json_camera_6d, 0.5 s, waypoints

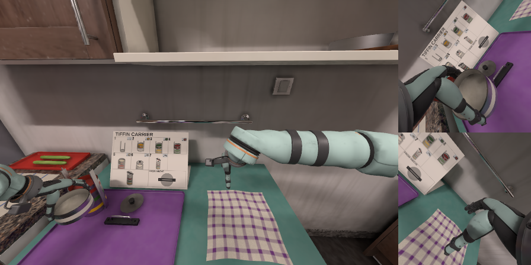R 93 145 460, 1 90 43, 4 -43 90, 81, tips 13 -10 103, 18 89 104, 3 90 105. L -418 229 434, 2 90 43, -23 42 -88, 81, tips 13 14 101, 19 -94 100, 4 -93 103. Base. Camera 575, 0 -90 -43
{"right": {"position": [0.093, 0.145, 0.460], "rotation": [-0.999, -0.012, 0.040, 0.041, -0.431, 0.902], "gripper": 0.081, "thumb": [0.013, -0.010, 0.103], "index": [0.018, 0.089, 0.104], "middle": [0.003, 0.090, 0.105]}, "left": {"position": [-0.418, 0.229, 0.434], "rotation": [0.972, 0.084, -0.219, -0.234, 0.418, -0.878], "gripper": 0.081, "thumb": [0.013, 0.014, 0.101], "index": [0.019, -0.094, 0.100], "middle": [0.004, -0.093, 0.103]}, "base": [0.000, 0.000, 0.000]}

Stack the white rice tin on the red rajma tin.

{"right": {"position": [0.093, 0.144, 0.461], "rotation": [-0.999, -0.012, 0.040, 0.041, -0.430, 0.902], "gripper": 0.081, "thumb": [0.013, -0.010, 0.103], "index": [0.018, 0.089, 0.104], "middle": [0.003, 0.090, 0.105]}, "left": {"position": [-0.479, 0.184, 0.468], "rotation": [0.979, 0.079, -0.186, -0.202, 0.422, -0.884], "gripper": 0.081, "thumb": [0.012, -0.003, 0.105], "index": [0.017, -0.080, 0.104], "middle": [0.004, -0.079, 0.105]}, "base": [0.000, 0.000, 0.000]}
